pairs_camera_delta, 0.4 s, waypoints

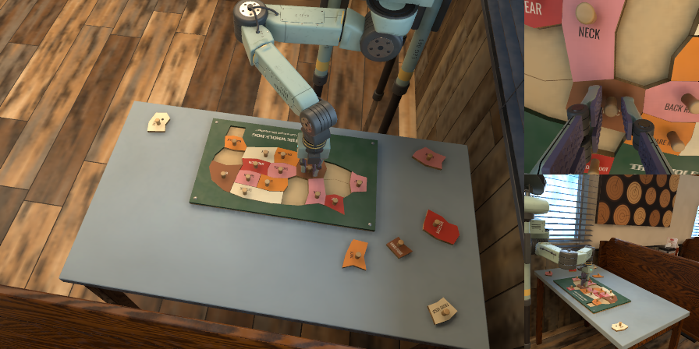R 139 -21 1216, 2 47 88, -100 -1 2, 21. Base. Camera 1069, 0 -51 -86

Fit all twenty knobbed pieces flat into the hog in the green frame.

position x=+6 y=-9 z=-28 rotation rx=+0.0 ry=-0.1 rz=+0.0 grip=+7 | base forward=+0 left=+0 turn_left=+0.0
